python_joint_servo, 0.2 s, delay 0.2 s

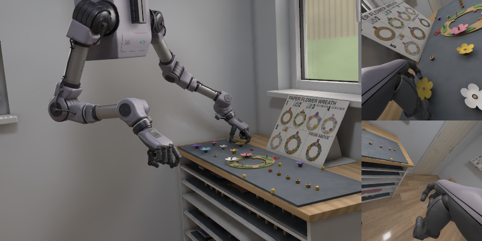R joints -31 1 125 -5 -58 11, 305 -290 149, 0 0 -100, 99 -15 0, 22, tips 15 21 109, 23 73 110, 5 43 74, -11 40 66, -27 37 59. L joints -12 47 61 92 -32 -57, 311 615 26, 0 0 -100, -99 12 0, 32, tips 15 -14 110, 24 -79 111, 5 -44 74, -11 -40 66, -27 -38 60. Torso joints 654. Base. Camera 904 -1498 519, -40 90 -16, 92 39 -7
right.servo_j([-0.540, 0.026, 2.180, -0.091, -1.005, 0.191])
right.gripper.move(0.022)
right.move_thumb(0.015, 0.021, 0.109)
right.move_index(0.023, 0.073, 0.110)
right.move_middle(0.005, 0.043, 0.074)
right.move_ring(-0.011, 0.040, 0.066)
right.move_little(-0.027, 0.037, 0.059)
left.servo_j([-0.210, 0.826, 1.070, 1.604, -0.565, -0.996])
left.gripper.move(0.032)
left.move_thumb(0.015, -0.014, 0.110)
left.move_index(0.024, -0.079, 0.111)
left.move_middle(0.005, -0.044, 0.074)
left.move_ring(-0.011, -0.040, 0.066)
left.move_little(-0.027, -0.038, 0.060)
torso.move(0.654)
base.move(0.000, 0.000, 0.000)

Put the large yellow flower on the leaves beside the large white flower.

right.servo_j([-0.539, 0.026, 2.180, -0.090, -1.005, 0.191])
right.move_index(0.023, 0.072, 0.110)
right.move_ring(-0.011, 0.040, 0.065)
right.move_little(-0.027, 0.038, 0.059)
left.servo_j([-0.197, 0.817, 1.053, 1.603, -0.568, -1.011])
left.gripper.move(0.030)
left.move_thumb(0.015, -0.016, 0.108)
left.move_index(0.024, -0.077, 0.109)
left.move_ring(-0.012, -0.040, 0.066)
left.move_little(-0.027, -0.037, 0.060)
